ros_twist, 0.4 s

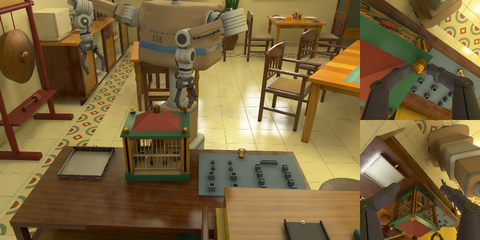R 325 -304 359, 6 24 -97, -96 26 0, 69, tips 0 -43 146, 0 42 147. L 330 218 266, 0 0 -100, -87 50 0, 20, tips 0 18 145, 0 -18 146. Base. Camera 1432 790 854, -78 -42 -47, -47 88 -1

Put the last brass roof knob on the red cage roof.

right_twist: {linear: {x: 0.000, y: 0.000, z: 0.000}, angular: {x: 0.00, y: 0.00, z: 0.00}}
right_gripper: {position: 0.069}
right_thumb: {thumb_x: 0.000, thumb_y: 0.000, thumb_z: 0.000}
right_index: {index_x: 0.000, index_y: 0.000, index_z: 0.000}
left_twist: {linear: {x: -0.003, y: -0.003, z: -0.022}, angular: {x: 0.00, y: 0.00, z: 0.00}}
left_gripper: {position: 0.005}
left_thumb: {thumb_x: 0.000, thumb_y: 0.000, thumb_z: 0.000}
left_index: {index_x: 0.000, index_y: 0.000, index_z: 0.000}
cmd_vel: {linear: {x: 0.000, y: 0.000}, angular: {z: 0.000}}
